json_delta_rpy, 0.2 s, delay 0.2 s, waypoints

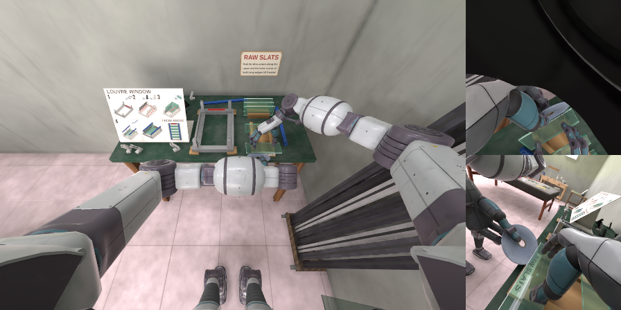R 673 -174 50, -20 1 -98, -11 99 4, 88, tips 24 3 153, 34 111 154, 8 112 154. L 557 -146 56, 96 7 -27, 27 -5 96, 3, tips 19 -44 154, 35 -67 156, 12 -67 154. Base. Head 0 54. Camera 112 0 726, 58 0 -81, 0 -100 0

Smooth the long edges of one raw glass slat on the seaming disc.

{"right": {"position": {"x": -3.2, "y": -2.1, "z": -26.6}, "rotation": {"roll": 0.0, "pitch": 1.0, "yaw": 0.2}, "grip": 0.70, "thumb": {"thumb_x": -9.2, "thumb_y": 6.4, "thumb_z": 0.0}, "index": {"index_x": -0.1, "index_y": -1.4, "index_z": 0.0}, "middle": {"middle_x": -2.2, "middle_y": 3.8, "middle_z": 2.8}}, "left": {"position": {"x": 6.5, "y": 57.4, "z": 3.1}, "rotation": {"roll": 1.1, "pitch": -2.5, "yaw": -0.1}, "grip": 0.00, "thumb": {"thumb_x": -2.0, "thumb_y": -30.0, "thumb_z": -12.0}, "index": {"index_x": -4.5, "index_y": 15.0, "index_z": -6.0}, "middle": {"middle_x": -4.2, "middle_y": 18.1, "middle_z": -9.2}}, "base": {"forward": 0.1, "left": 0.2, "turn_left": 0.0}}
